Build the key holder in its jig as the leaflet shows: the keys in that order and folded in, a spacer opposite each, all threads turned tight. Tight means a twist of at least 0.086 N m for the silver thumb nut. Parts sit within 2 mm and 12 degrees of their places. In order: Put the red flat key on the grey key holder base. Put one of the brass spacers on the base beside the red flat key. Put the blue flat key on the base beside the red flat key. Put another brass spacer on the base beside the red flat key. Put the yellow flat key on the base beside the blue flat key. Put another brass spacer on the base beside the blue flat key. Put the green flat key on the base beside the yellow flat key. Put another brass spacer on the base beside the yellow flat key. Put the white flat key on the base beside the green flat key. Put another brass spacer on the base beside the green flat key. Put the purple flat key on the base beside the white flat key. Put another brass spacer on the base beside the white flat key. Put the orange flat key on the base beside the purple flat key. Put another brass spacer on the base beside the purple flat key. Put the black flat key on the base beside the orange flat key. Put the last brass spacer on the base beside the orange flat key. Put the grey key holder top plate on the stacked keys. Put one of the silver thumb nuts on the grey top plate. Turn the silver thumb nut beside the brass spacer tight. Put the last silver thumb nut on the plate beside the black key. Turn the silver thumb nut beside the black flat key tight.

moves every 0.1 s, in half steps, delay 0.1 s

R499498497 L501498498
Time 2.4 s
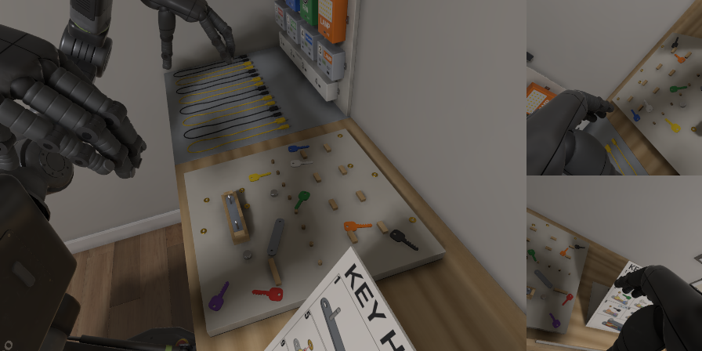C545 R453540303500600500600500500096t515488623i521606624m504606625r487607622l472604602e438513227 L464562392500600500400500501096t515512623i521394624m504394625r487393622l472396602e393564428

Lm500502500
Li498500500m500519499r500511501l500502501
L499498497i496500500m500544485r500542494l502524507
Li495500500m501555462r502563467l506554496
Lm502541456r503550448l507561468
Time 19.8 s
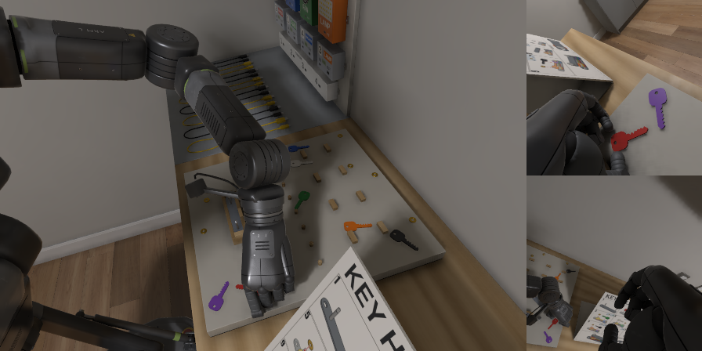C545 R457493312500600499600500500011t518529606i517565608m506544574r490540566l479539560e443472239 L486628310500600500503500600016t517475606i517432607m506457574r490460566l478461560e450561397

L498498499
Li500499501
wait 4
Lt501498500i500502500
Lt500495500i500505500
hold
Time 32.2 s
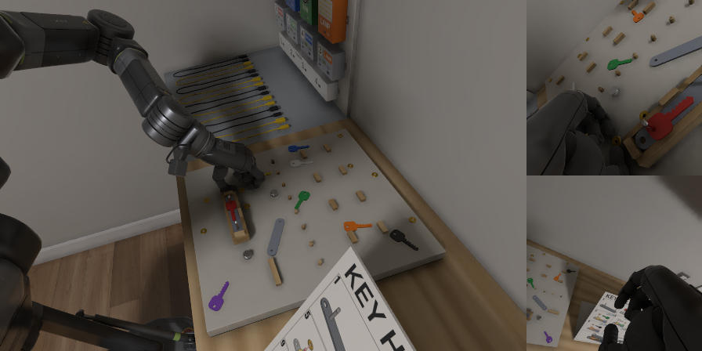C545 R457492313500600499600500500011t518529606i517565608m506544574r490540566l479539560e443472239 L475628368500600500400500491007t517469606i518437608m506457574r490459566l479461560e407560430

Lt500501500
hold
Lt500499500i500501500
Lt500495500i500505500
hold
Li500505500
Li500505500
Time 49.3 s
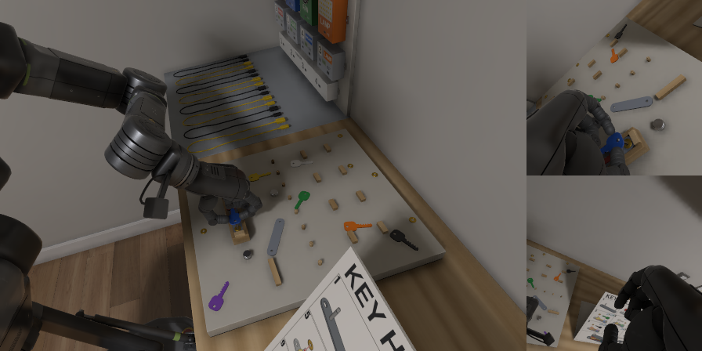C545 R457492313500600499600500500011t518529606i517565608m506544574r490540566l479539560e443472240 L475616340499600503402499480008t518470607i518437608m507455563r490457556l478458551e424584405

L500500494521500505500
L499502496515500505500
hold
L498502499
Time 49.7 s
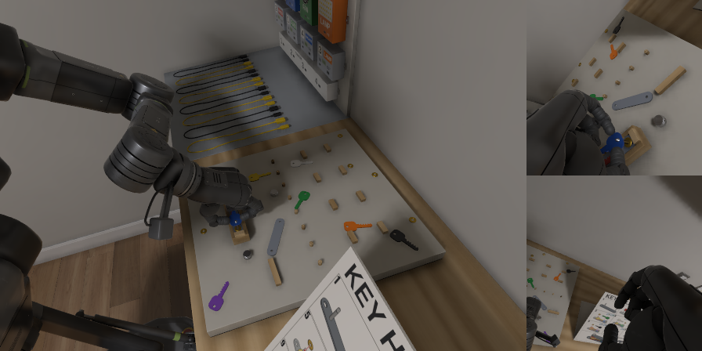C545 R457493312500600499600500500011t518529606i517565608m506544574r490540566l479539560e443472240 L475617340496599515402499480008t518470607i518437608m507455563r490457556l478458551e428585401

L498502499498500499500
L498504499491500497500
L498504499483500494500
L497506501483500494500
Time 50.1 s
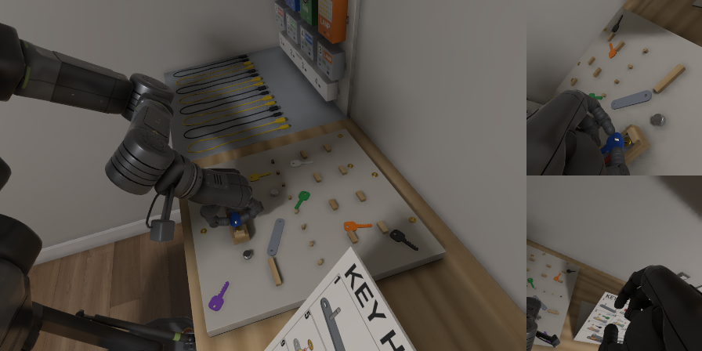C545 R457493312500600499600500500011t518529606i517565608m506544574r490540566l479539560e443472240 L475617340496599513402499480008t518470607i518437608m507455563r490457556l478458551e427585402

L497508501489500496500
L498510499492500497500
L501512498492500497500
L499512497492500499500
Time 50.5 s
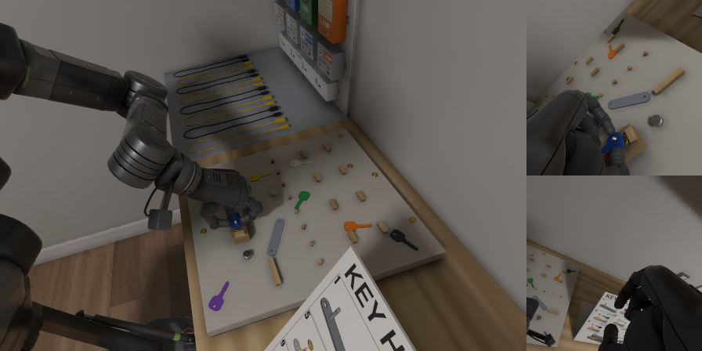C545 R457493313500600499600500500011t518529606i517565608m506544574r490540566l479539560e443472239 L475620340499600504402500480008t518470607i518437608m507455563r490457556l478458551e422585406

L498510499494500498500
L498504499496500499500
hold
hold
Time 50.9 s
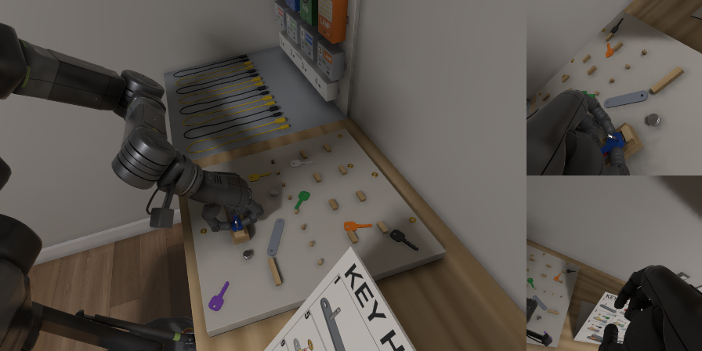C545 R457493313500600499600500500011t518529606i517565608m506544574r490540566l479539560e443472239 L475621340500600500402500480008t518470607i518437608m507455563r490457556l478458551e420585407

Lt499497499i501505498
Lt500499500i500501500
Lt500501500i500499500
L499500497t500502500i500498500
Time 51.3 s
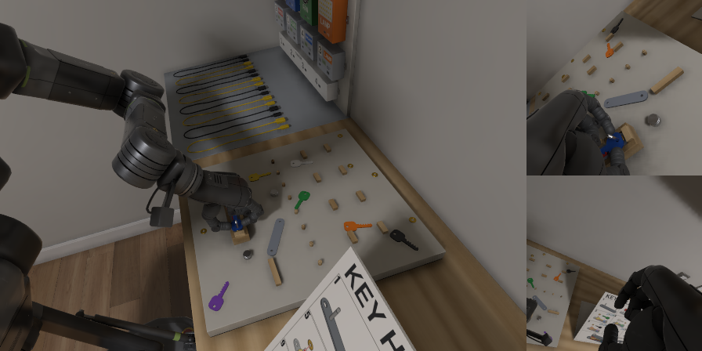C545 R457493312500600499600500500011t518529606i517565608m506544574r490540566l479539560e443472239 L475621340500600500402500480008t518470607i518437608m507455563r490457556l478458551e420585407

Lt500503500i500497500e506494502
Lt500503500i500497500
Lt500503500i499496500m500501502r500501502l500501501
Lm500501506r500501504l500502504
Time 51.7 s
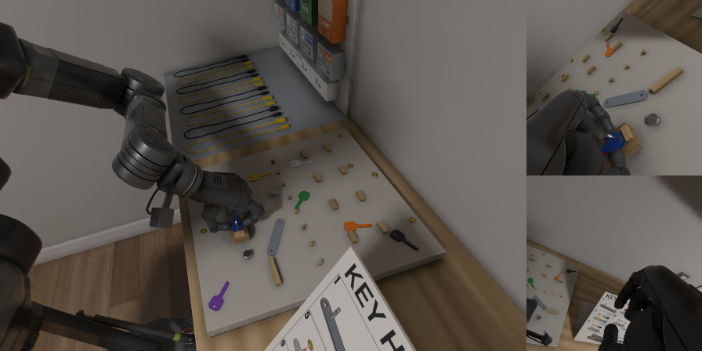C545 R457493313500600499600500500011t518529606i517565608m506544574r490540566l479539560e443472240 L475622340500600500402500480014t518474607i517433608m507456563r490458556l478458551e421585408

Lr500502507l501503504
Lm500500506l501501505
L499492497m500500506r500500502
L499474497r500500502l500500503
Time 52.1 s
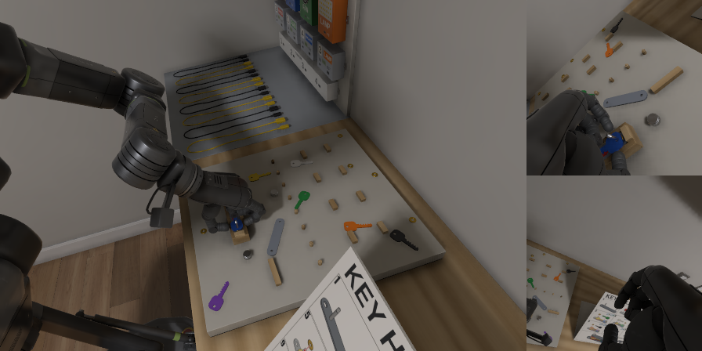C545 R457492313500600499600500500011t518529606i517565608m506544574r490540566l479539560e443472240 L475622340500600500402500480015t518475607i517432608m507457570r490460562l478461556e421585408

L499452497500502500500r500500502
L498436499500504500500r500501503l500500502
L494438500500514500500r500500502
L485458501500536500500l501500501
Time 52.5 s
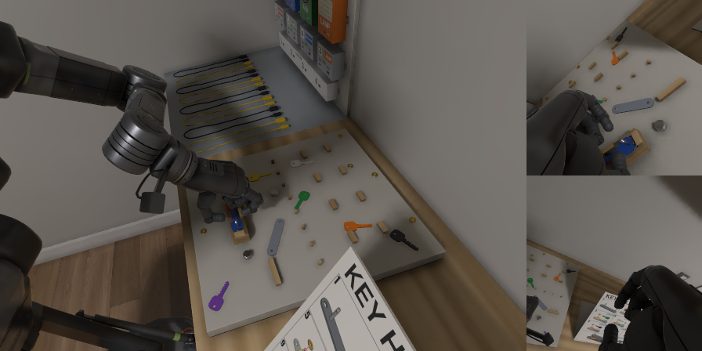C545 R457493312500600499600500500011t518529606i517565608m506544574r490540566l479539560e443472240 L474611340500600500401500484016t518475607i517431608m507457574r490460565l478461559e424582408

L476482502500562500500r500500501
L464496507502590501500
L456500506500606500500
L451500506499612502500
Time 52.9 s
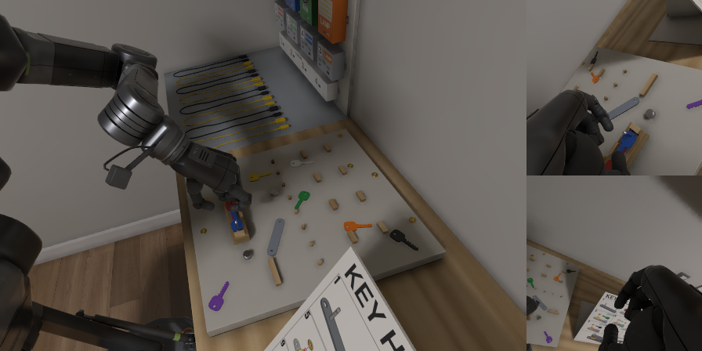C545 R457493313500600499600500500011t518529606i517565608m506544574r490540566l479539560e443473239 L468609341500600501407499536016t518475607i517431608m507457574r490460566l479461559e416570422

L454504505497610501500
L459526503497602501500e479434537
L465548503497594501500e495458520
L472558503498574499500
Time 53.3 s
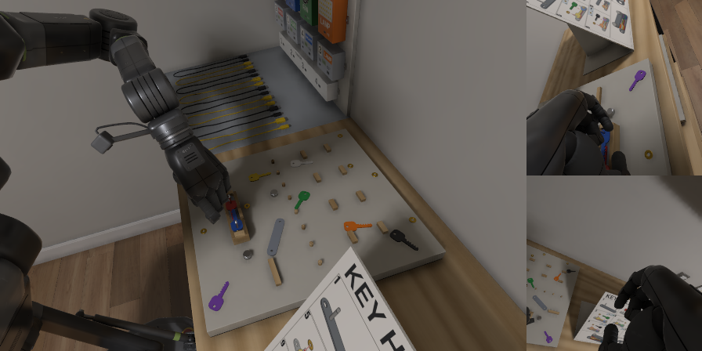C545 R457492313500600499600500500011t518529606i517565608m506544574r490540566l479539560e443473239 L460612342500600501445499583016t518475607i517431608m507457574r490460566l479461559e411559429

L480556504498552499500
L487536500498528499500
L494516498
hold
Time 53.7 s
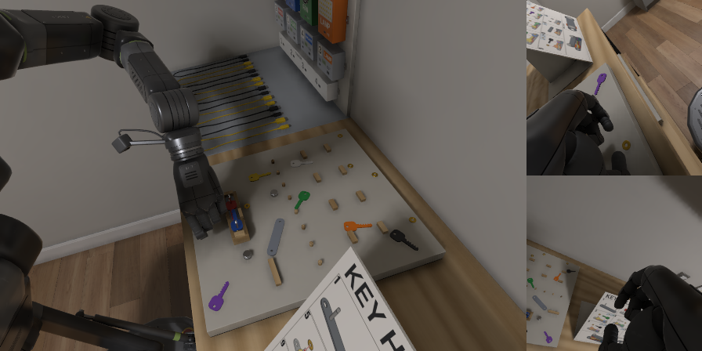C545 R457492313500600499600500500011t518529606i517565608m506544574r490540566l479539560e443473239 L457621342500600500474500596016t518475607i517431608m507457574r490460566l479461559e412558430

hold
hold
L500500500t500495500i501505500
L501506498
L501510498
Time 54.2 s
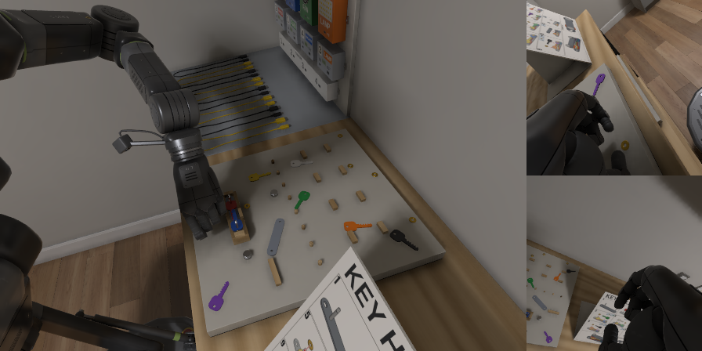C545 R457492312500600499600500500011t518529606i517565608m506544574r490540566l479539560e443473239 L457622342500600500473500596012t518473607i517434608m507457574r490460566l479461559e412558430

L499512496t500501499i500501499
L499510497t500499498i500503498m500500499r500500498l500500499
L499510497t500499500i500501500m500500501r500499500l500500501
L501510498t499500500i500502500m499500500r500499500l501500500
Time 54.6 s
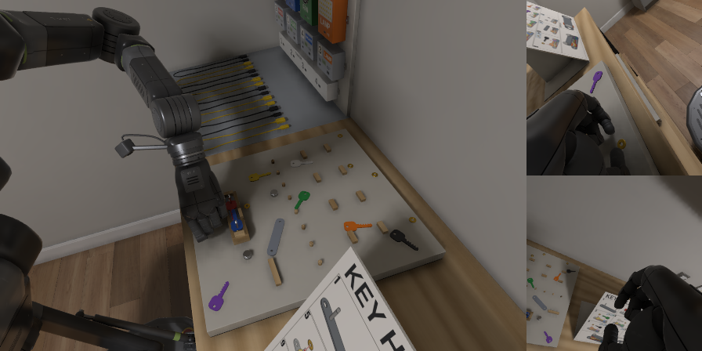C545 R457492312500600499600500500011t518529606i517565608m506544574r490540566l479539560e443473239 L457625342500600500473500596007t518470606i518438607m507457573r490460565l479461559e412559429

L501512498t500499501i500499501m500500501r500500501l500500501
L501512498
L499510497
L499508497
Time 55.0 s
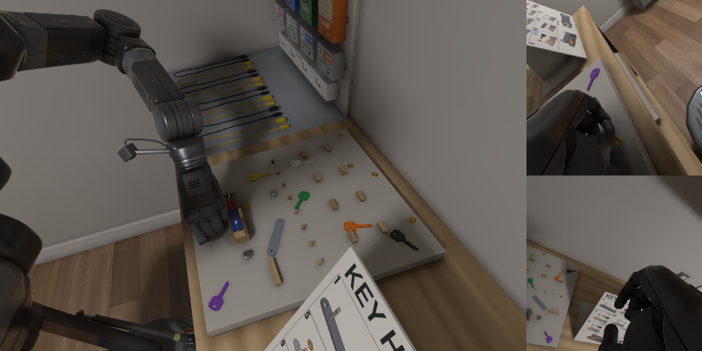C545 R457492312500600499600500500011t518529606i517565608m506544574r490540566l479539560e443473239 L457627342500600500473500596007t517469607i518437608m507457574r490460566l478461560e412560429

L499506497
hold
L499498497
hold
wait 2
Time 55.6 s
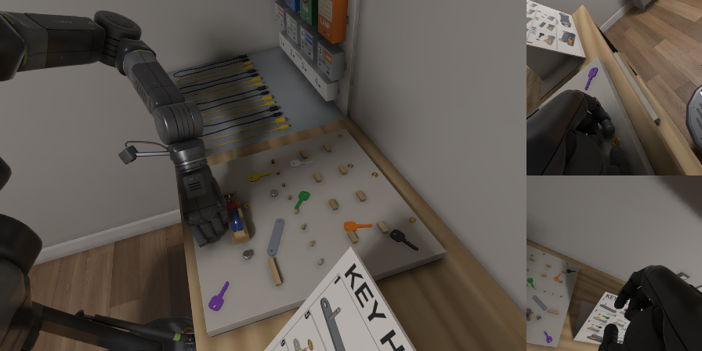C545 R457492312500600499600500500011t518529606i517565608m506544574r490540566l479539560e443473239 L457628342500600500473500596007t517469607i518437608m507457574r490460566l478461560e412561428

hold
Li499500500
L500498500t500499500i500501500
Lt500495500i500505500
L500498500502500501500
Li501505500
Li501505500
Lt500503500i500501500
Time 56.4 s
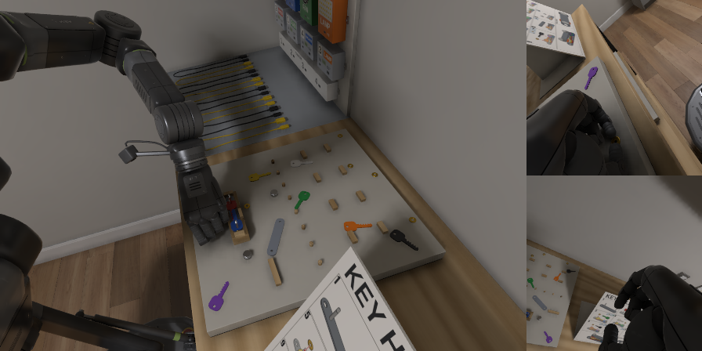C545 R457492312500600499600500500011t518529606i517565608m506544574r490540566l479539560e443473239 L457628342500600500473500596001t517465607i518442608m507457574r490460566l478461560e412561428

L499500497t500500498i500502498m500500499r500500499l501500499
Lt501497497i501504497m500500497r500500497l501500497
L501500498t501493497i501506497
L501500498m500500497r500500497l501500497
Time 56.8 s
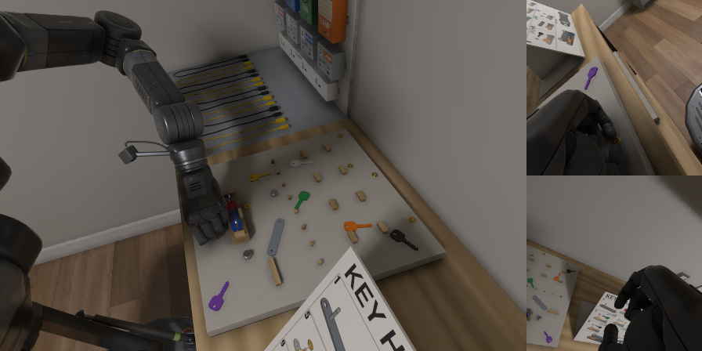C545 R457492312500600499600500500011t518529606i517565608m506544574r490540566l479539560e443473239 L457628342500600500473500596001t518466606i519443607m507457573r490460565l479461559e412561428

L501502498t500494497m500500497r500500497l501500497
Lm500500497r500500497
Lm500500497r500500497l500500498
Lm500500497r500500497l500500498
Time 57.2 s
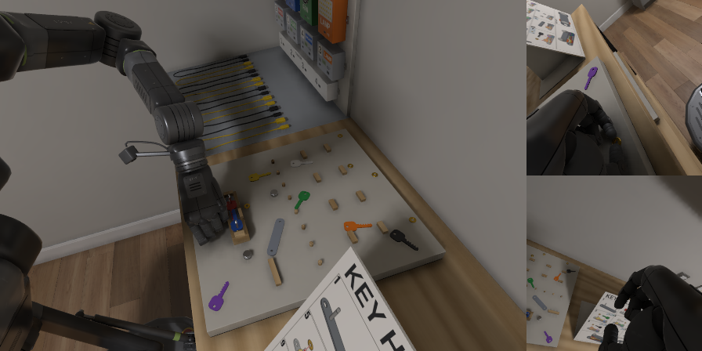C545 R457492312500600499600500500011t518529606i517565608m506544574r490540566l479539560e443473239 L457628342500600500474500596001t518466606i519443607m507457569r490460561l479461555e412561428

hold
Lm500500497r500499498l500499498
hold
hold
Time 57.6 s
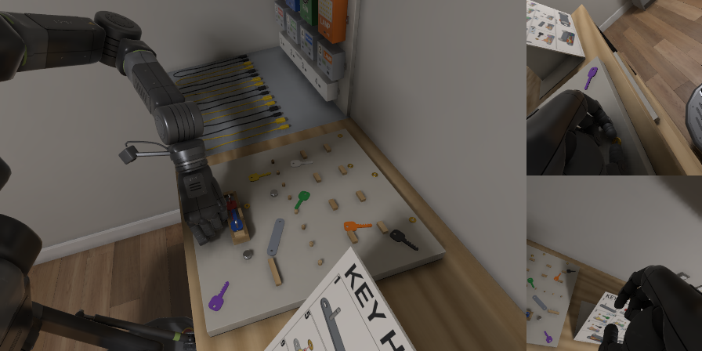C545 R457492313500600499600500500011t518529606i517565608m506544574r490540566l479539560e443473239 L457628342500600500474500596001t518466606i519443607m507457565r490460558l479460552e412561428

L502480501500496500500m500499498r499499499l500499499
L507458505500488500500
L526432517500464500500
L541424533500436500500m500499499r500499499l500499499
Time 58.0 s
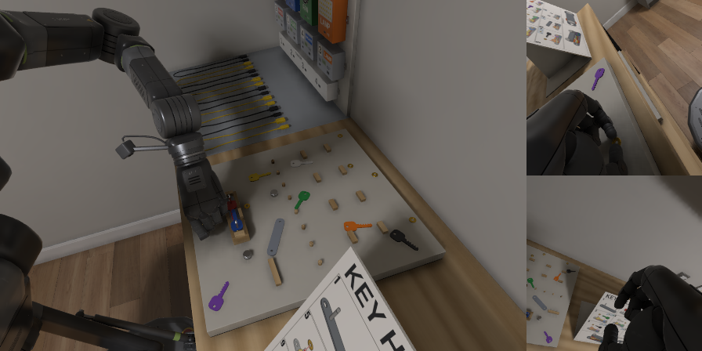C545 R457493312500600499600500500011t518529606i517565608m506544574r490540566l479539560e443473239 L458623343500600500469500595001t518466606i518443608m507456563r490459557l478459551e411559429

L560438548500408500500
L565468552500398500500
L555488542500414500500
L539496528501438498500
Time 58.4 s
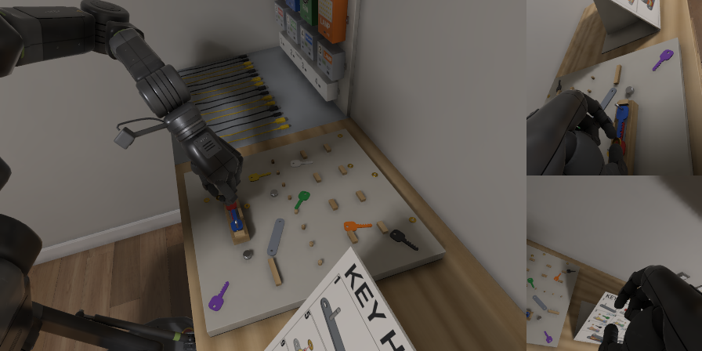C545 R457492313500600499600500500011t518529606i517565608m506544574r490540566l479539560e443473239 L470613353500600500418500557002t518466606i518443608m507455562r490458556l478458551e407556432

L519498513500468500500
L508500503
L501500498502498501500
hold
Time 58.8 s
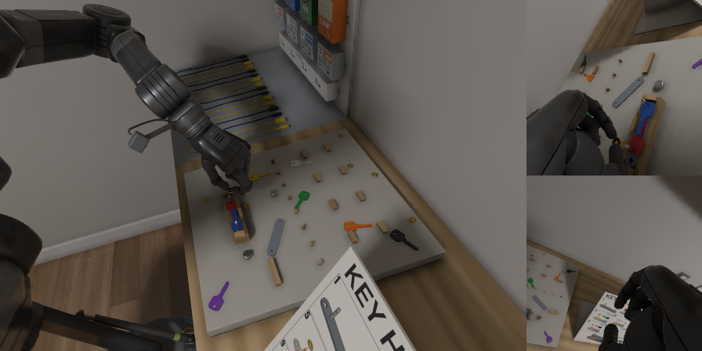C545 R457492312500600499600500500011t518529606i517565608m506544574r490540566l479539560e443473239 L473613355500600500411500545002t518466606i518443608m507455562r490458556l478458551e408557431

hold
hold
L497500497
L493502495
L489504494
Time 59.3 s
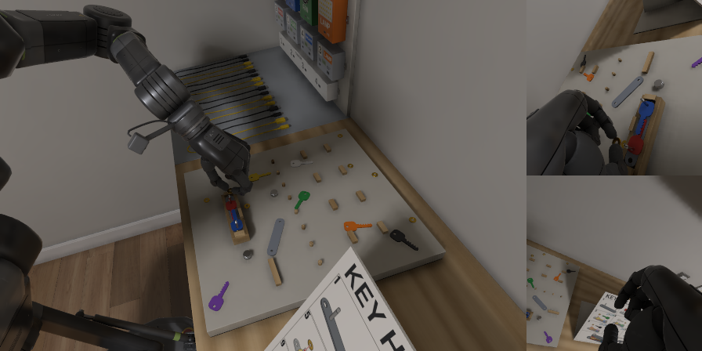C545 R457492312500600499600500500011t518529606i517565608m506544574r490540566l479539560e443473239 L473613355500600500411500545002t518466606i518443608m507455562r490458556l478458551e408557431

L491506497
L494508498
L499508497
L501506498
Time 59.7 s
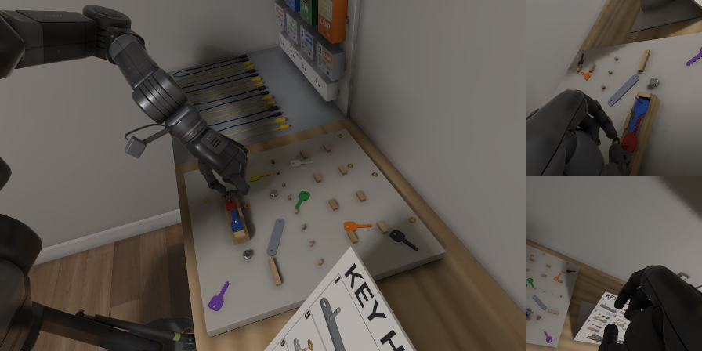C545 R457492312500600499600500500011t518529606i517565608m506544574r490540566l479539560e443473239 L471615355500600500411500545002t518466606i518443608m507455562r490458556l478458551e407558431

L501504498501500503500
L501504498505500510500
L501504496507500515500
L501504496511500518500
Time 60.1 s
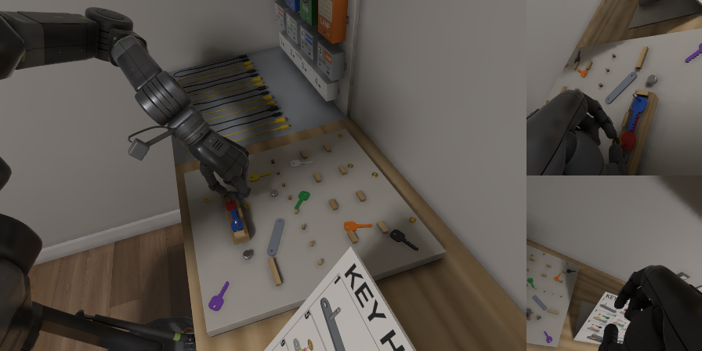C545 R457492313500600499600500500011t518529606i517565608m506544574r490540566l479539560e443473239 L471616355496600502411495545002t518466606i518443608m507455562r490458556l478458551e408559431

L501504496509500516500
hold
L499500497
L498502499
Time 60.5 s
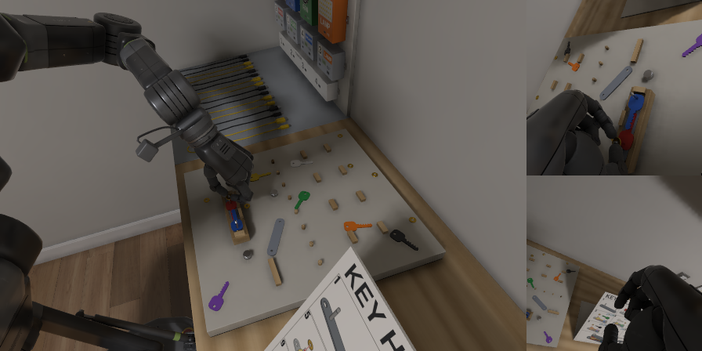C545 R457493312500600499600500500011t518529606i517565608m506544574r490540566l479539560e443473239 L471617354487599507412486544002t518466606i518443608m507455562r490458556l478458551e413561428

L498502499498500495500
L498502499494500487500
L498502499493500485500
L496508499494500487500
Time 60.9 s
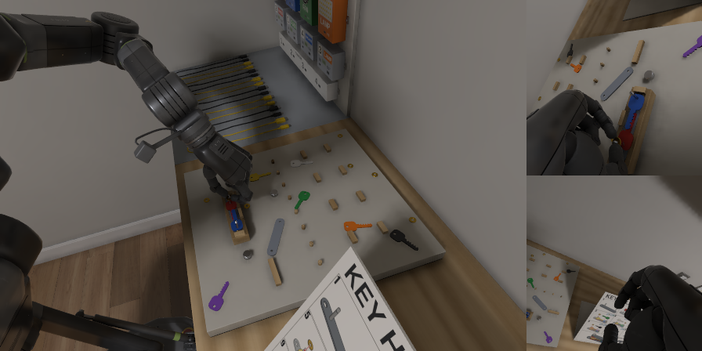C545 R457492313500600499600500500011t518529606i517565608m506544574r490540566l479539560e443473239 L471618355493600504411492545002t517466606i518443608m507455562r490458556l478458551e410560429

L499510497496500492500
L498512499498500495500
L500512500498500495500
L498510499496500494500
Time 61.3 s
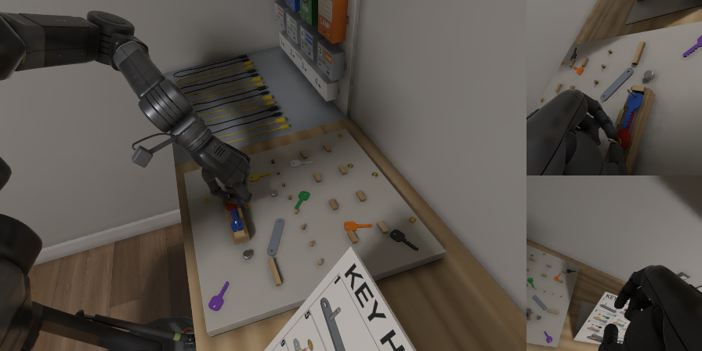C545 R457492312500600499600500500011t518529606i517565608m506544574r490540566l479539560e443473239 L471620355497600501411497545002t517466606i518443608m507455562r490458556l478458551e408560430

L499506497498500495500
hold
hold
hold
